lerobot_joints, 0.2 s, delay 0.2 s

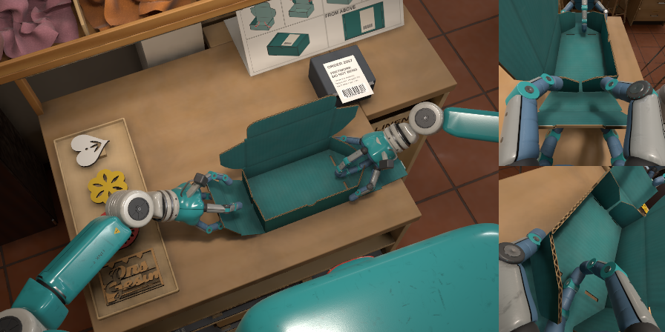R joints 45 56 -65 100 124 -40 16, 412 -119 29, -3 85 -52, 100 4 -1, 126, tips 0 -62 122, 6 0 122, 0 84 117, -3 0 122. L joints 45 66 -58 112 -64 41 -103, 407 144 90, 4 -82 -57, -69 -43 58, 64, tips 0 38 123, 39 0 123, 0 -39 123, -39 0 123. Torso joints 469. Base. Camera -56 225 1168, 43 -13 -89, -33 -94 -2
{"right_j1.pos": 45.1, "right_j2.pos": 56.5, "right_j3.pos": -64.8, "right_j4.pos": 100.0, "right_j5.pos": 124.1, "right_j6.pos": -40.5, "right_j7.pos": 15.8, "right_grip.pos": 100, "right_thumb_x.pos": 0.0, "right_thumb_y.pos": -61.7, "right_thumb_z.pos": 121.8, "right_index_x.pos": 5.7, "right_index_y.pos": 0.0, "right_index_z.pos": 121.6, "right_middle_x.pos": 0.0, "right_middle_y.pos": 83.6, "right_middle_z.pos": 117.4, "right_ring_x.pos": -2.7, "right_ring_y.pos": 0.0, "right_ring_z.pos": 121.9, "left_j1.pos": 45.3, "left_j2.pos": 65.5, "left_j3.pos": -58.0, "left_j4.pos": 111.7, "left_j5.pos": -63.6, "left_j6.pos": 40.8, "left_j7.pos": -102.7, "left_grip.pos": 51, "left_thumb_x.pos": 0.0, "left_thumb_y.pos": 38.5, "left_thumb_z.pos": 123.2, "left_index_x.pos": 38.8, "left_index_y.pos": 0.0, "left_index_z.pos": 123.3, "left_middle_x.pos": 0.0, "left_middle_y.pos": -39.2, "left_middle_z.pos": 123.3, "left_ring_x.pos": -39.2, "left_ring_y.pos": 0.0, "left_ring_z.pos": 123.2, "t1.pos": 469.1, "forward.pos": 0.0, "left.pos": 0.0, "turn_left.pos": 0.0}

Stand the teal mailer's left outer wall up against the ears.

{"right_j1.pos": 45.1, "right_j2.pos": 56.3, "right_j3.pos": -64.9, "right_j4.pos": 99.9, "right_j5.pos": 124.0, "right_j6.pos": -40.5, "right_j7.pos": 15.7, "right_grip.pos": 93, "right_thumb_x.pos": 0.0, "right_thumb_y.pos": -45.0, "right_thumb_z.pos": 123.7, "right_index_x.pos": -6.3, "right_index_y.pos": 0.0, "right_index_z.pos": 113.9, "right_middle_x.pos": 0.0, "right_middle_y.pos": 55.4, "right_middle_z.pos": 128.2, "right_ring_x.pos": 11.4, "right_ring_y.pos": 0.0, "right_ring_z.pos": 112.8, "left_j1.pos": 42.0, "left_j2.pos": 63.7, "left_j3.pos": -54.4, "left_j4.pos": 110.6, "left_j5.pos": -58.9, "left_j6.pos": 40.7, "left_j7.pos": -108.3, "left_grip.pos": 50, "left_thumb_x.pos": 0.0, "left_thumb_y.pos": 38.7, "left_thumb_z.pos": 123.2, "left_index_x.pos": 38.9, "left_index_y.pos": 0.0, "left_index_z.pos": 122.7, "left_middle_x.pos": 0.0, "left_middle_y.pos": -38.2, "left_middle_z.pos": 123.3, "left_ring_x.pos": -38.2, "left_ring_y.pos": 0.0, "left_ring_z.pos": 123.2, "t1.pos": 469.0, "forward.pos": 0.0, "left.pos": 0.0, "turn_left.pos": 0.0}
